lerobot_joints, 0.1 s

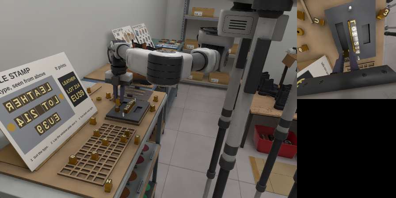R joints -75 94 91 128 87 87 36, 611 71 94, -1 1 -100, -100 -1 1, 17. Torso joints 682. Base. Camera 268 891 502, 22 -88 -42, -96 -27 6
{"j1.pos": -74.7, "j2.pos": 94.4, "j3.pos": 91.4, "j4.pos": 128.0, "j5.pos": 87.2, "j6.pos": 86.7, "j7.pos": 36.4, "grip.pos": 16, "t1.pos": 682.4, "forward.pos": 0.0, "left.pos": 0.0, "turn_left.pos": 0.0}

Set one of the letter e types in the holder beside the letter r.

{"j1.pos": -72.3, "j2.pos": 93.5, "j3.pos": 93.3, "j4.pos": 127.7, "j5.pos": 89.0, "j6.pos": 85.5, "j7.pos": 34.3, "grip.pos": 0, "t1.pos": 682.7, "forward.pos": 0.0, "left.pos": 0.0, "turn_left.pos": 0.0}
